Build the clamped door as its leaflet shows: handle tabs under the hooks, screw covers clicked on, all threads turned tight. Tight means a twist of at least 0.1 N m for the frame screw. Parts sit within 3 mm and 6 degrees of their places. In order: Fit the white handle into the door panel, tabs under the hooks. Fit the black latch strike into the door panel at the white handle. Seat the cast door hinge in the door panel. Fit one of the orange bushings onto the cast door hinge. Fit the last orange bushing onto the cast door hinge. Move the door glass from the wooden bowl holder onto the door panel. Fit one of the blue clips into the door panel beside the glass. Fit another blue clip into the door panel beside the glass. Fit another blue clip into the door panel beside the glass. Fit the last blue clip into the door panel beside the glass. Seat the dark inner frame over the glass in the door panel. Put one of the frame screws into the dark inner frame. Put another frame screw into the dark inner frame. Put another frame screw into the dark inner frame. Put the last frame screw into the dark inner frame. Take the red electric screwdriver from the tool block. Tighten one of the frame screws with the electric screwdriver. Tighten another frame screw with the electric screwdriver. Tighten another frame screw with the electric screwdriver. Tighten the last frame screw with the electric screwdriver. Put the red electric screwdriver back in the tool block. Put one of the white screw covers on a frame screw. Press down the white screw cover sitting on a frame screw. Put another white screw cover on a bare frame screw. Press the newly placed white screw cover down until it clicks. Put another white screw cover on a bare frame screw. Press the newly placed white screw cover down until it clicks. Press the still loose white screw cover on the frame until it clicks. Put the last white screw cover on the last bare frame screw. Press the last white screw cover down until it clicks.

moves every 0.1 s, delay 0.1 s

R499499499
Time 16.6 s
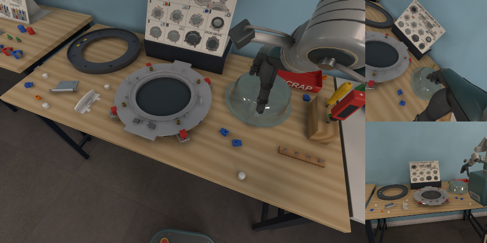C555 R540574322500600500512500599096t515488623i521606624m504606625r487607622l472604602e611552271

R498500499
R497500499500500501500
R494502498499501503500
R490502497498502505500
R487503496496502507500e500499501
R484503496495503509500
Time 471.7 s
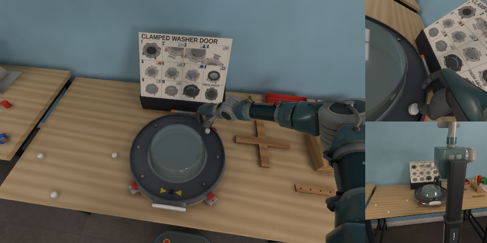C555 R520673365500600500437500578031t514523624i524570625m506570625r490539563l478540558e581575296

Rr500500502
R498500499r500500502l501500501
R498502499r500501501
R498504498r500501501
R499505498
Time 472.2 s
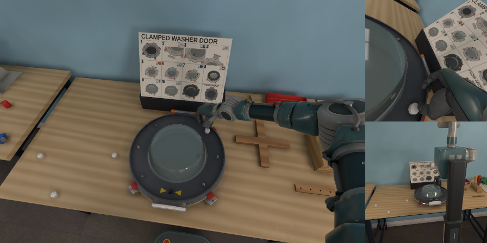C555 R520673365500600500437500578031t514523624i524570625m507570625r491540565l479539559e580576297

R498505498
R498505498
R498506498
R499508498t501501500
R499510498
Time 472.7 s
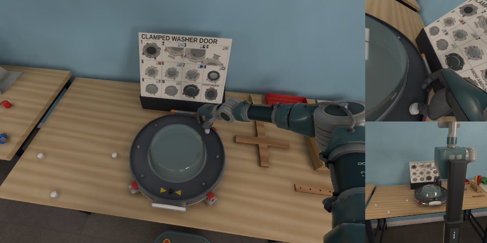C555 R519675366500600500437500578032t514523624i524570625m507570625r491540566l479539560e579577297

R499513497t502502500
R499515497
R500517496
R500520496t502504501
R499501501500500500500t503504501
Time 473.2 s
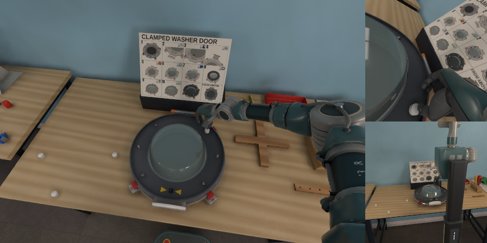C555 R519675367500600500437500578033t514521624i524570625m507570625r491540566l479539560e578578299

Rt503505501
hold
Rt500501500
hold
hold
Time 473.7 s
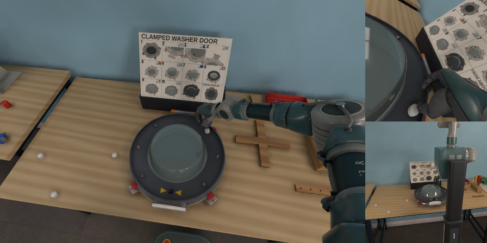C555 R519675367500600499437501578030t516524625i524570625m507570625r491540566l479539560e578577298

R499495498t499501500
R499489498
R499489499
Rt500499500
hold
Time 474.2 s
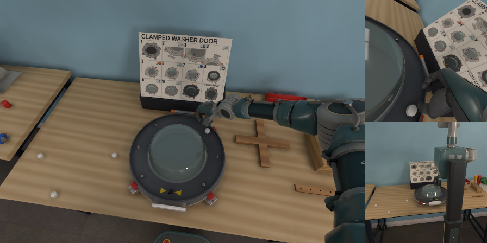C555 R519672366500600500437500578029t515525625i524570625m507570625r491540566l479539560e580576297

hold
R497494498500501500500
R495487498500503500500t500498500i500502500m500502500
R491475497500505500500t500496500i500503500m500504500
R488466495501507500500i500503500
R486461495501509500500
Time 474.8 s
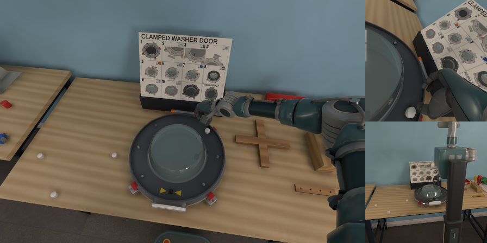C555 R518667366500600499440500580034t515522625i524572625m507571625r491540566l479539560e582573296

R486462495500510500500e505487500
R488471497500508500500e501488502
R491482497500505500500
R495492498
hold
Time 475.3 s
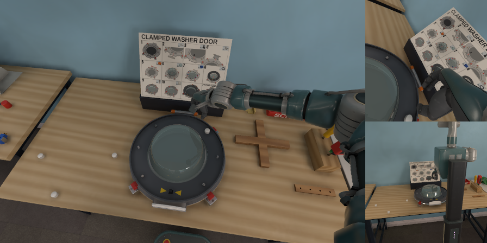C555 R512651364500600500452500588038t515520625i524573625m507574625r491540566l479539560e585568296

hold
hold
hold
B499502500
B496508500
R498499498 B492518500
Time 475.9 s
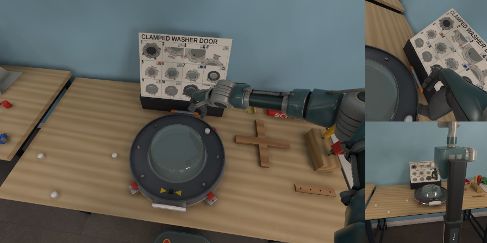C555 R512650364499600500452500588038t515520625i524573625m507574625r491540566l479539560e585568296

B487528501
B482537502
B478545502
B475551502
B473556502
